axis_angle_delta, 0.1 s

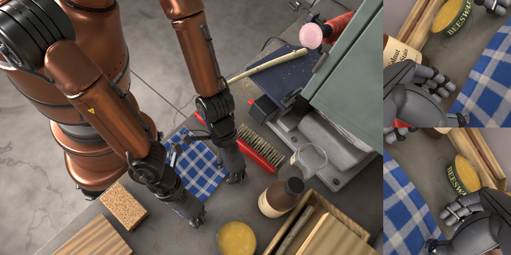R 643 -94 893, 0 -1 -100, 99 13 0, 31, tips 12 18 104, 18 61 105, 3 61 105, -10 62 102. L 646 45 893, 0 0 -100, -98 21 -1, 32, tips 12 -17 104, 18 -61 105, 3 -61 105, -10 -62 102. Camera 725 -238 1630, -28 38 -88, 73 68 6

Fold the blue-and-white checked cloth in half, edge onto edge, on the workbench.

right position: 0.0 -0.1 -0.6; rotation: -0.30 0.88 -0.35 0.1; gripper: 2.5; thumb: 0.1 0.4 0.0; index: 0.0 -0.5 0.0; middle: 0.0 -0.5 0.0; ring: 0.0 -0.6 0.0
left position: 0.0 0.0 -0.6; rotation: 0.41 0.91 0.00 0.1; gripper: 2.6; thumb: 0.1 -0.4 0.0; index: 0.0 0.5 0.0; middle: 0.0 0.4 0.0; ring: 0.0 0.5 0.0
